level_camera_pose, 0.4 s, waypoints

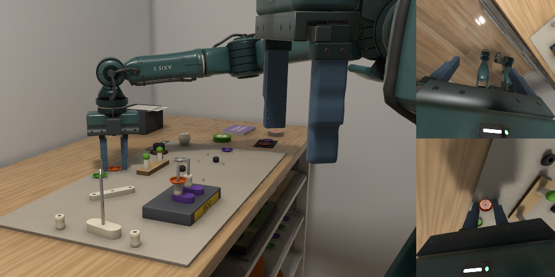R -210 295 968, -1 100 0, 97 1 24, 30. L 73 80 367, 0 100 0, -14 0 99, 110. Base. Camera 1165, 0 24 97, 100 0 0
R447574492499600500597501524030 L518520342500600500486500599110 B500500500

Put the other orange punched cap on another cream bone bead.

R448571491499600500597501524024
